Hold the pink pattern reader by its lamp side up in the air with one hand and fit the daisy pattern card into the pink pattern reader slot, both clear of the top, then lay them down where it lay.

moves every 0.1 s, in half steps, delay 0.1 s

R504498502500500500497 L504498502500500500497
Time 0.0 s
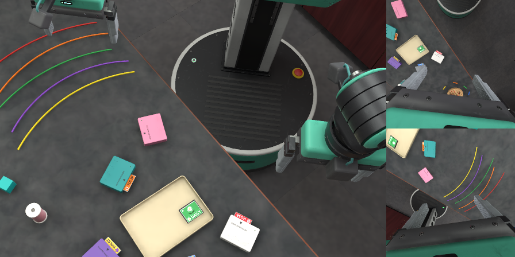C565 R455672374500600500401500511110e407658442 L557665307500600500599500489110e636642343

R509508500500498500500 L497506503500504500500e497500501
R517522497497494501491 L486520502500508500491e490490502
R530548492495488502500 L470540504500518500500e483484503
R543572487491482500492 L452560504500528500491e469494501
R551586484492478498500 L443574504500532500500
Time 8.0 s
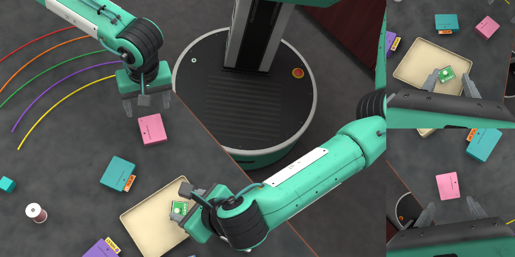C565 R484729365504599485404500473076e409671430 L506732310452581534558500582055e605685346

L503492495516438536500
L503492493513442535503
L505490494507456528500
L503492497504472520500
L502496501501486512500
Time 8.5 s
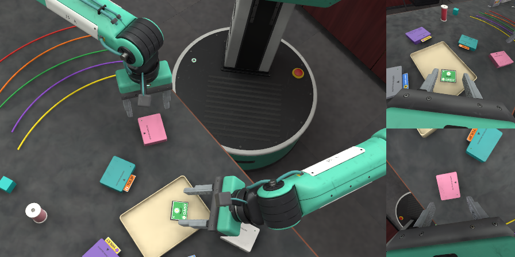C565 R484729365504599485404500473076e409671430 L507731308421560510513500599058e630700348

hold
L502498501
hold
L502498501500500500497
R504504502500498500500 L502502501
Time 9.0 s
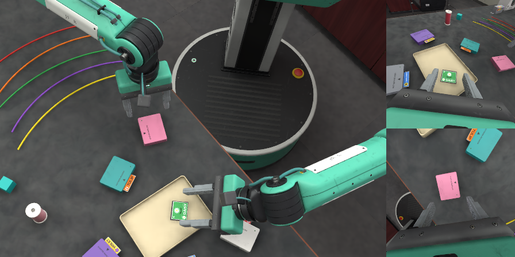C565 R484729365504599485404500473076e409671430 L507731307419558507509500600055e633702349

R504512502 L500508500500498500496
R503524499 L500516500
R503532499498498499494 L500522500
R502532501 L502522501
R502526501500500500496 L502518501
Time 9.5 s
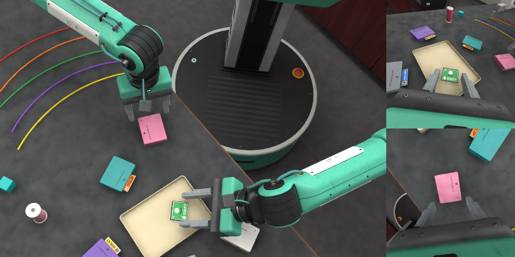C565 R485736364505599485404500471070e409673430 L506735307419558507508500600051e632705349

R502518501 L502510501
R502512501 L502506501
hold
hold
R502498501
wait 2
R502500501 L504500502
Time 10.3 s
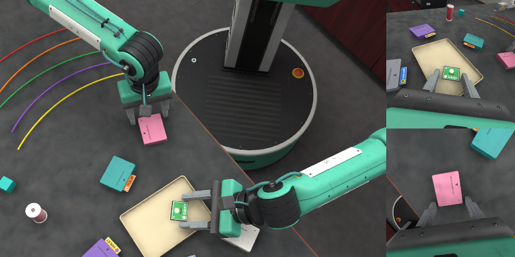C565 R485739364505599485404500472068e409674430 L506737307418557506508500600051e632706350

R501502498500500500460 L502498501501500498460
R501502498500500500460 L502498501500500500460
R502498501500500500460 L502498501500500500460
R503498503500500500490 L504498502500500500490
R504496502500500500490 L504498502500500500490
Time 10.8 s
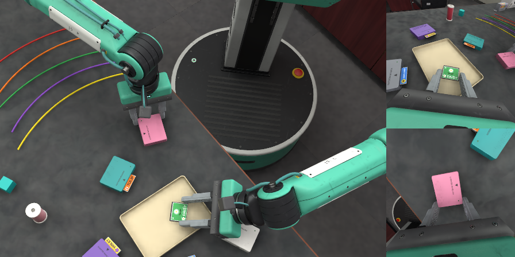C565 R485739364505599485404500472054e409674430 L506737307418557507508500600042e632705350

R502488501500500500490 L502496501500500500490
R502474501 L501492503
R500454500 L501484503
R502442496500496500500 L501478503
R504448491500480500500 L502472501
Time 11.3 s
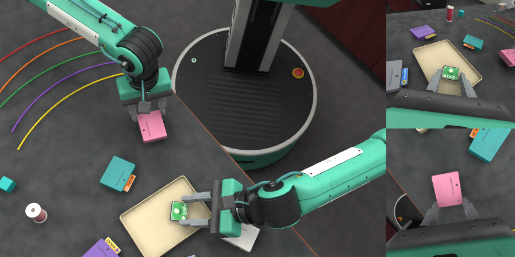C565 R484733364505599485404500471054e409673430 L506735307418557507508500600042e632705350

R505462485499460502500 L504468502
R505474480497446501500e501486489 L504466502
R505480480498438499500 L504464506
R506482478500434500500 L505462513500506500500
R505484476500434500500 L508464521500512500500
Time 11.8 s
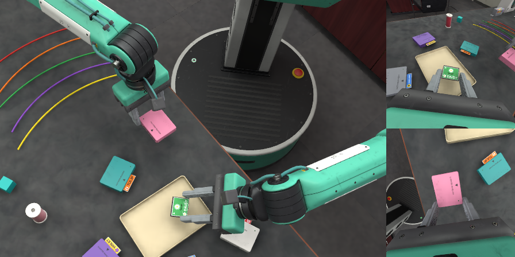C565 R485724358511599489430500429054e410670427 L507726308419557508509500600042e633700348

R505486476497436501500 L511466534500522500500
R504486478497436501500 L517470545500530500500
R504484478500434500500 L518472552500532500500
R505484476500434500500 L519474553500532500500
R504486478497434501500e514496465 L519474553500534500500
